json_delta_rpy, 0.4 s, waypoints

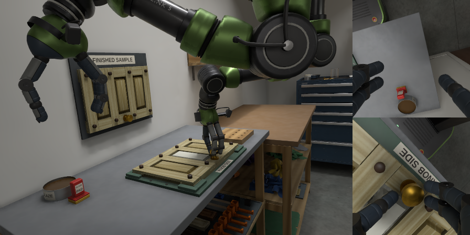R 341 -14 50, -18 14 -97, -75 63 23, 34, tips 0 -26 146, 12 25 146, -12 25 147. L 390 440 272, 0 0 -100, 36 93 0, 74, tips 0 46 146, 12 -45 147, -12 -45 146. Base. Camera 3 678 320, 56 -81 -19, -83 -55 -9

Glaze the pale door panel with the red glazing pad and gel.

{"right": {"position": {"x": 0.0, "y": 1.6, "z": -0.6}, "rotation": {"roll": -0.3, "pitch": -0.3, "yaw": 60.3}, "grip": 0.26, "thumb": {"thumb_x": 0.0, "thumb_y": 0.1, "thumb_z": 0.0}, "index": {"index_x": 0.0, "index_y": 0.1, "index_z": 0.0}, "middle": {"middle_x": 0.0, "middle_y": -0.3, "middle_z": -0.1}}, "left": {"position": {"x": -0.5, "y": -0.5, "z": -0.1}, "rotation": {"roll": 0.0, "pitch": 0.0, "yaw": -0.9}, "grip": 0.58, "thumb": {"thumb_x": 0.0, "thumb_y": -0.2, "thumb_z": -0.1}, "index": {"index_x": 0.0, "index_y": -0.4, "index_z": 0.0}, "middle": {"middle_x": 0.0, "middle_y": 0.0, "middle_z": 0.8}}, "base": {"forward": -0.4, "left": -0.1, "turn_left": 0.0}}
